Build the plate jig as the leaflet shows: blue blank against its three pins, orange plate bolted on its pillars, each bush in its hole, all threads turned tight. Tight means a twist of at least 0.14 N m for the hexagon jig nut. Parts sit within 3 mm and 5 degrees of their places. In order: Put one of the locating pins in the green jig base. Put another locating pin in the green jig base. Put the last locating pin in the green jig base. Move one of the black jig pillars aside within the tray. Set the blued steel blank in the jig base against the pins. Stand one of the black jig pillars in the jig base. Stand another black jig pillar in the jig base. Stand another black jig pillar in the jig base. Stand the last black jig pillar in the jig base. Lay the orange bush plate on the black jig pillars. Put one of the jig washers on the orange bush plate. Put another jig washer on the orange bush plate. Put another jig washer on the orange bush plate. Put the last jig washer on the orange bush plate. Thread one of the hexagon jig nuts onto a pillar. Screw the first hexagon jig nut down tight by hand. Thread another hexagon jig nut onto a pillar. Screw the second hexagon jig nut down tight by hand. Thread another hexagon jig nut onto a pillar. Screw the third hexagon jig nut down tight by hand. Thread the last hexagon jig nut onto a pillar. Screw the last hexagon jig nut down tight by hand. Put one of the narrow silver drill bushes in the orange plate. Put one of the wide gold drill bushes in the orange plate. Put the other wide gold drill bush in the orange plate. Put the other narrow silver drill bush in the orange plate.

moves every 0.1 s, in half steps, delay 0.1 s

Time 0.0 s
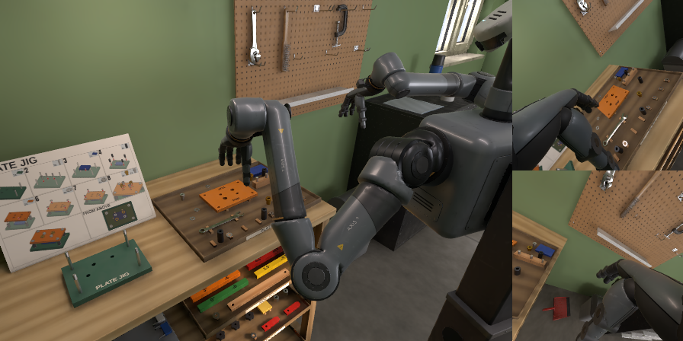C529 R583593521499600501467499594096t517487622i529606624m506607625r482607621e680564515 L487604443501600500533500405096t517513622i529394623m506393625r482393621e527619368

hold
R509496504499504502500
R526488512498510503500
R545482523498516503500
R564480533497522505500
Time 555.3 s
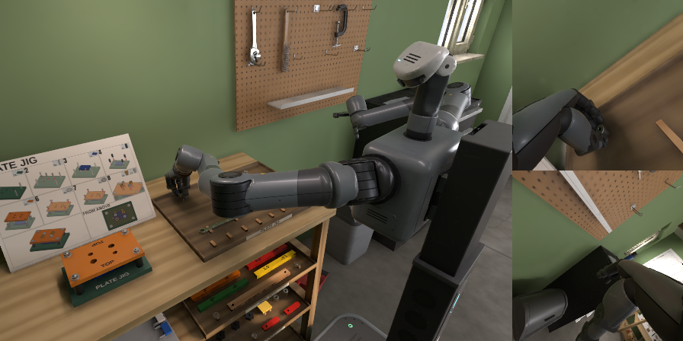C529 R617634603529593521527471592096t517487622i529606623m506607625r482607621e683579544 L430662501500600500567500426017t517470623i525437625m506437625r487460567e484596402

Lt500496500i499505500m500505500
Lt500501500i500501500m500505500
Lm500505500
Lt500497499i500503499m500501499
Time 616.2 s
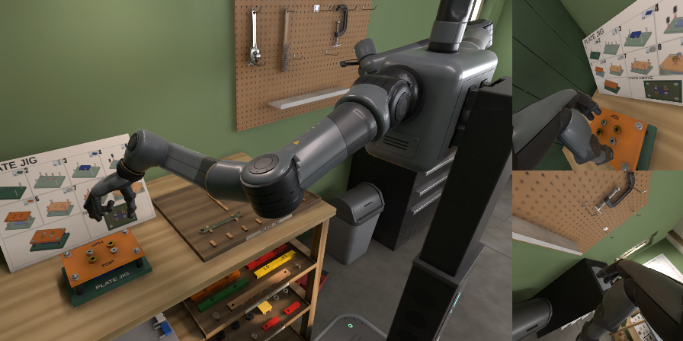C529 R617581603530593521527471592096t517487622i529606623m506607625r482607621e683527544 L409625422497600495600503507060t517492624i527415624m506415625r487460567e505569368

L562492529
L549492523
L538496518
L529498514500500500500
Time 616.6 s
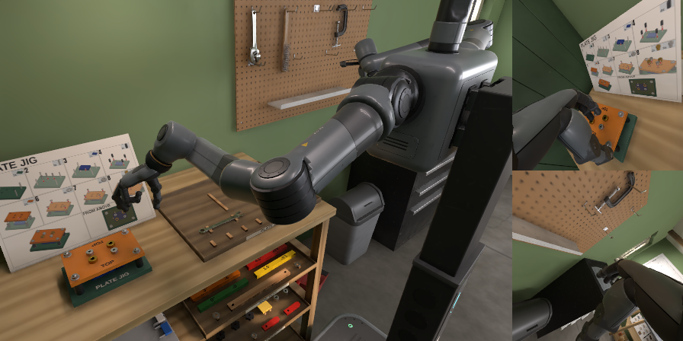C529 R617581603529593521527471592096t517487622i529606623m506607625r482607621e683527544 L423623429497600495600503507060t517492624i527415624m506415625r487460567e509568363

L521498509
L516498506
L509498504
L505500503
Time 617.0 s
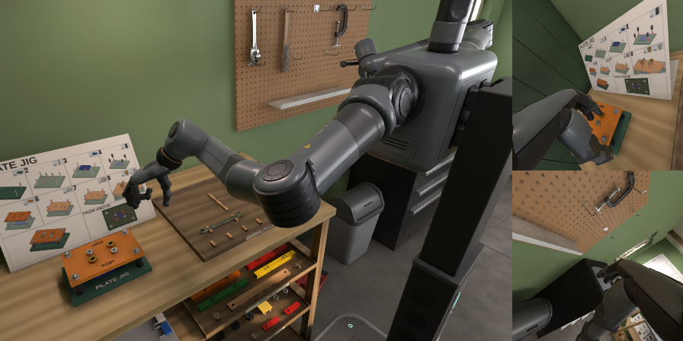C529 R617581603529593521527471592096t517487622i529606623m506607625r482607621e683527544 L428622431497600495600503507060t517492624i527415624m506415625r487460567e510568362

L503500502
hold
hold
hold
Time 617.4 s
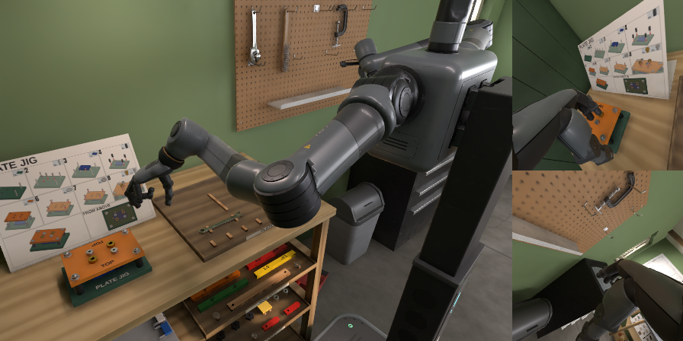C529 R617581603529593521527471592096t517487622i529606623m506607625r482607621e683527544 L429622432497600495600503507060t517492624i527415624m506415625r487460567e510569362

hold
hold
hold
hold
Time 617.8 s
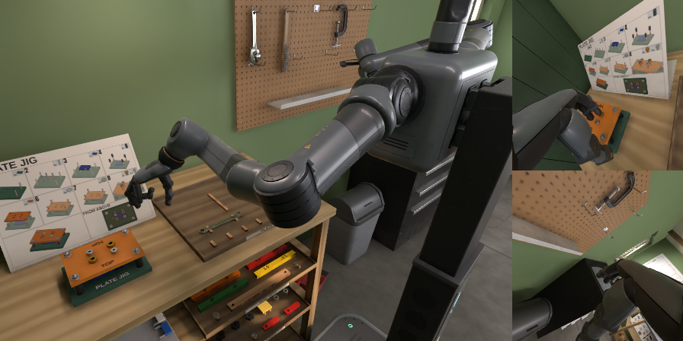C529 R617581603529593521527471592096t517487622i529606623m506607625r482607621e683527544 L429622431497600495600503507060t517492624i527415624m506415625r487460567e510569362

hold
hold
hold
hold
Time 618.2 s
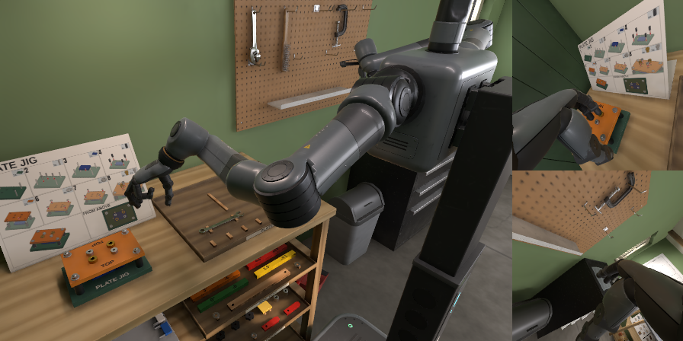C529 R617581603529593521527471592096t517487622i529606623m506607625r482607621e683527544 L429622431497600495600503507060t517492624i527415624m506415625r487460567e510569362

done
